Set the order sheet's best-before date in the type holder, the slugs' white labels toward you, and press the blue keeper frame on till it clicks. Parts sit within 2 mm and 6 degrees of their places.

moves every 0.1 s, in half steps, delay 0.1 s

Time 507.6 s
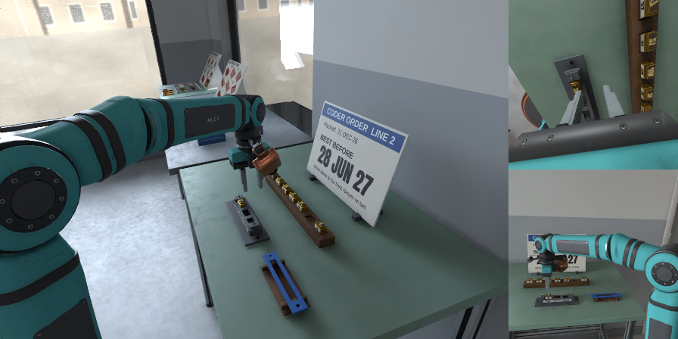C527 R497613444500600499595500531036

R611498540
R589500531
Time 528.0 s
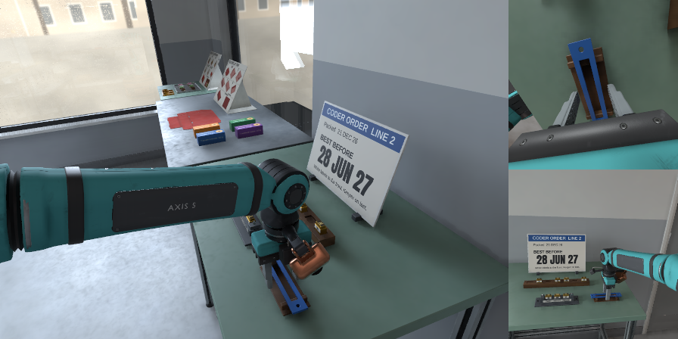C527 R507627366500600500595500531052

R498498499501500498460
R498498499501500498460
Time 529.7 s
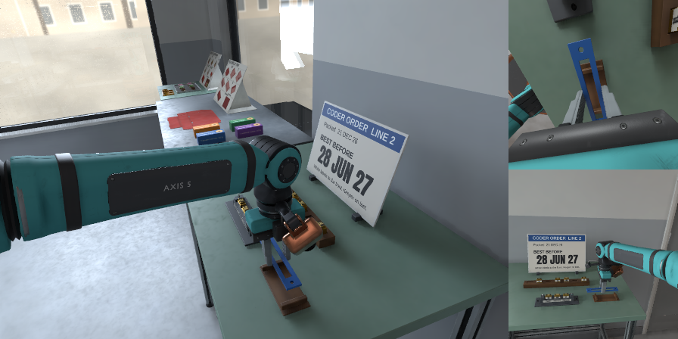C527 R503616377501600500595499531031

R453498638
R451498642
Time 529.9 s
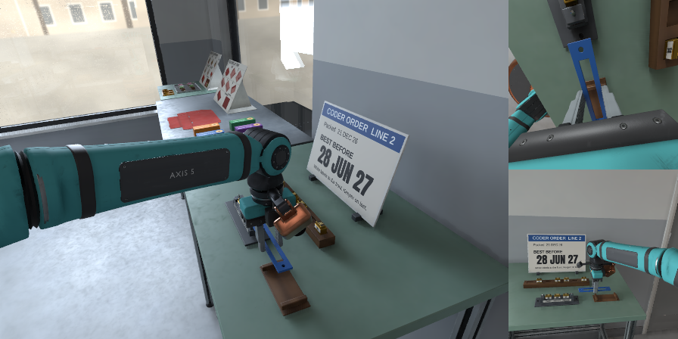C527 R500616388501600499595499531031

R451500642
R451500642
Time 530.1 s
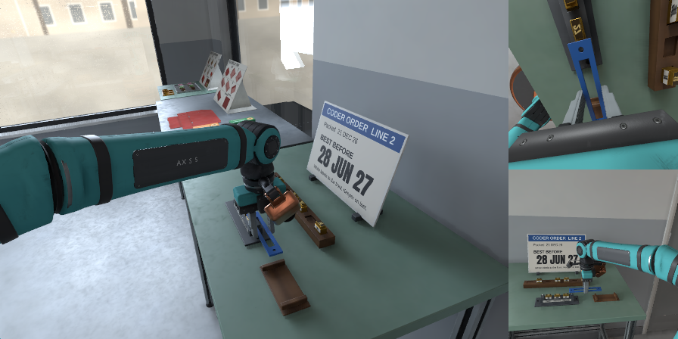C527 R496616400501600499595499531031

R453500636
R460498617
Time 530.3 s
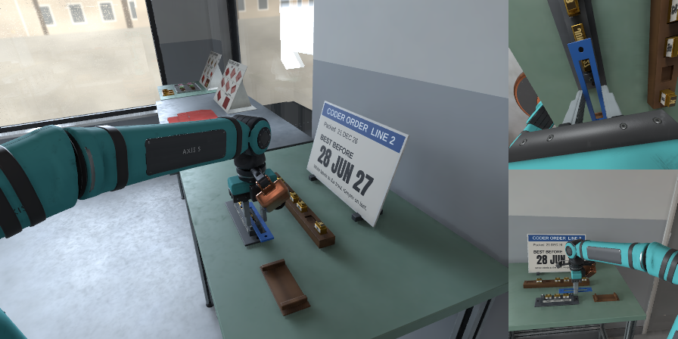C527 R491616415501600499595499531031

R467500594
R478504560
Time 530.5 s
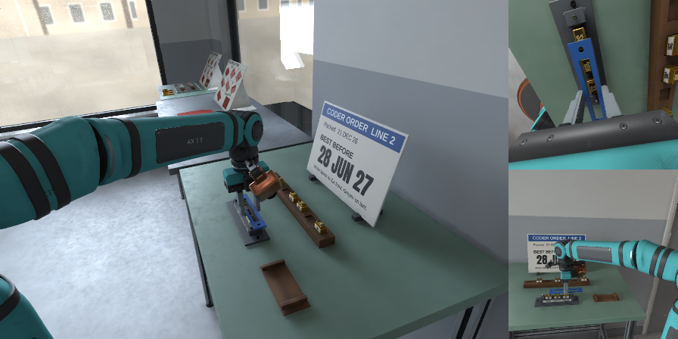C527 R489616422501600499595500531031

R488508532
R496510511
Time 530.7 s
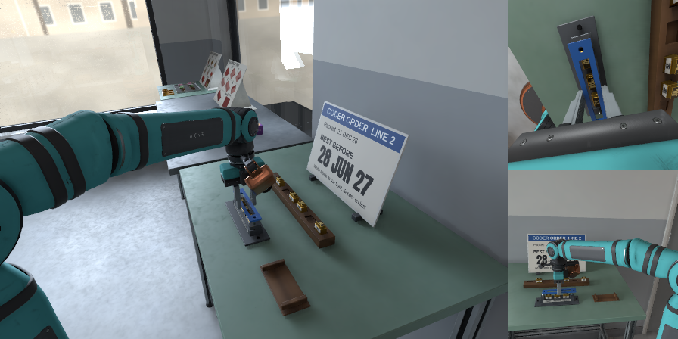C527 R487617427501600499595500531031

R497508501
R498504499
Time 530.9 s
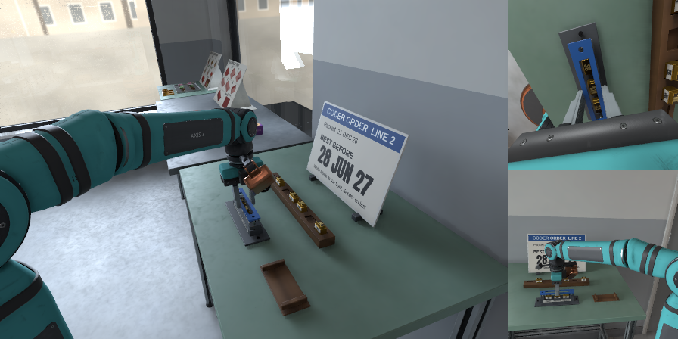C527 R487618428500600500595500531031

hold
hold
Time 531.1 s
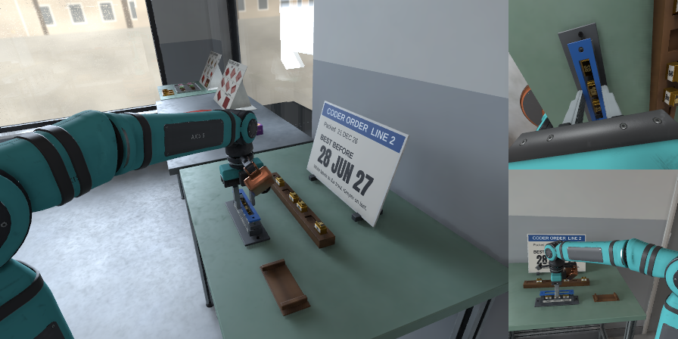C527 R487618429500600500595500531031

R499498497
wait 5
R499498496
hold
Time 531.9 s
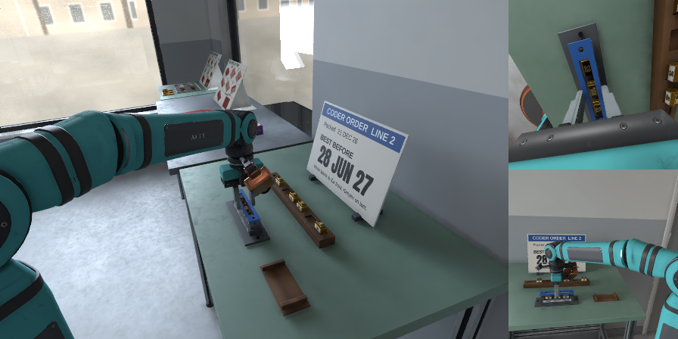C527 R487618428500600500595500531031

hold
R499496497
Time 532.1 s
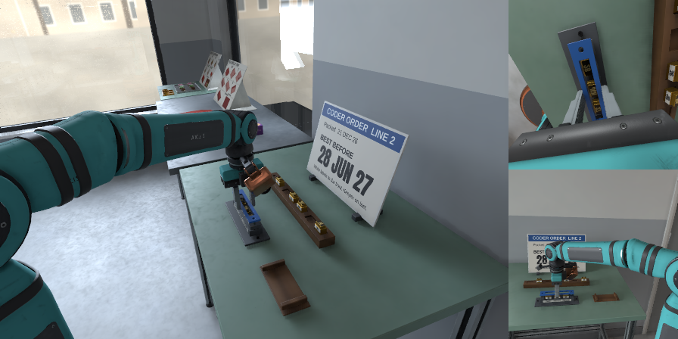C527 R487618428500600500595500531031

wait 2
R499498497
R499502497
R499504497
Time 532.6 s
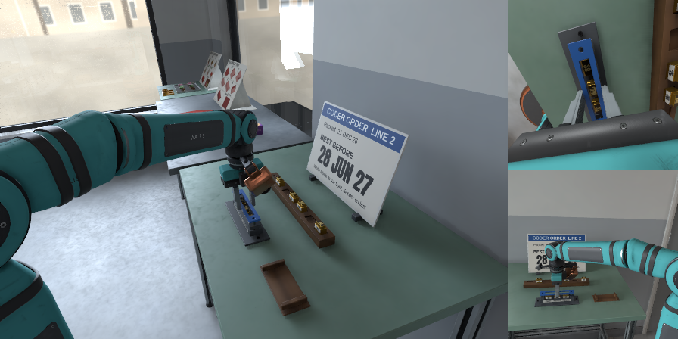C527 R487619428500600500595500531031

R499508497
R499508497
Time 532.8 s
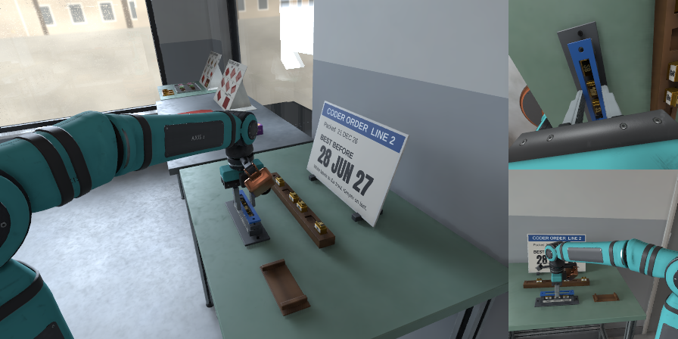C527 R487619428500600500595500531031

R499510497
R499510497
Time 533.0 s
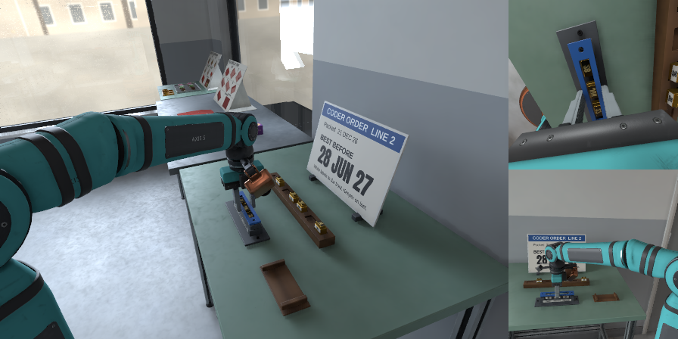C527 R487620428500600500595500531031

R499510497
R499510497
